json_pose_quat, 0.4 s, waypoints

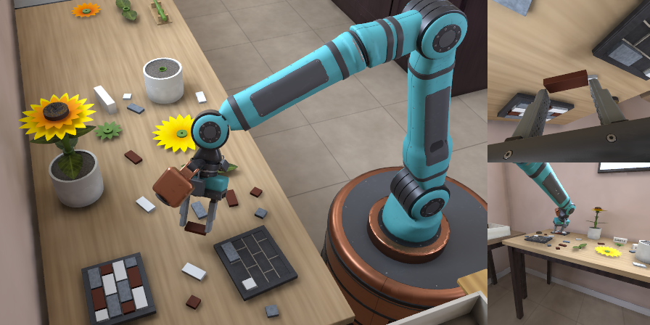R 773 -129 71, 45 33 -83, -59 81 0, 52. Camera 1146 567 1017, -43 -58 -69, -80 59 0
{"arm": {"position": [0.773, -0.129, 0.071], "rotation": [0.277, -0.296, 0.909, 0.092], "gripper": 0.052}}

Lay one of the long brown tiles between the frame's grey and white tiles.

{"arm": {"position": [0.755, -0.038, 0.072], "rotation": [0.295, -0.053, 0.954, 0.017], "gripper": 0.051}}
